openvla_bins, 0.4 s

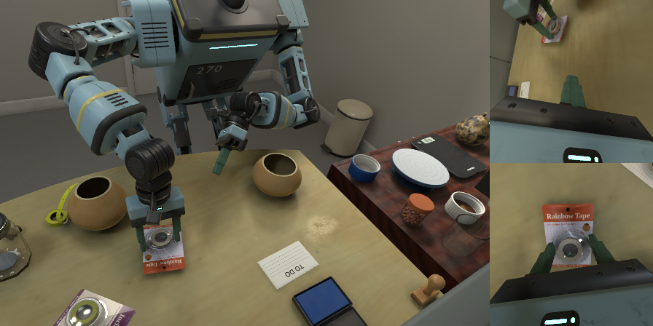R -192 175 713, -4 87 50, -90 19 -40, 65. L -75 19 862, -37 91 -20, -35 6 93, 0. Camera 642, 13 -75 -64

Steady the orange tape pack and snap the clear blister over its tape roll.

72 143 100 131 111 113 125 128 128 128 128 128 128 0
